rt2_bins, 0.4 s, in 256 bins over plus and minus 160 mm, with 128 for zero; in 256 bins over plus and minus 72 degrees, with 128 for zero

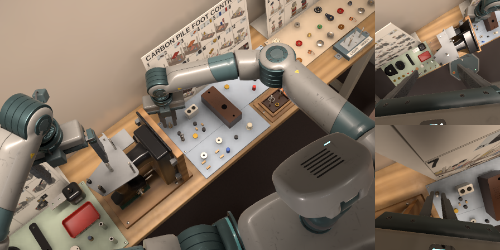R 580 194 34, -1 0 -100, -17 -98 0, 24. L 361 451 400, 0 0 -100, 0 -100 0, 128. Base. Camera -54 238 1260, 44 -7 -90, -33 -94 -9

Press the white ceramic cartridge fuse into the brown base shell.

0 128 128 127 127 128 128 207 128 128 128 128 128 128 0 128 128 128
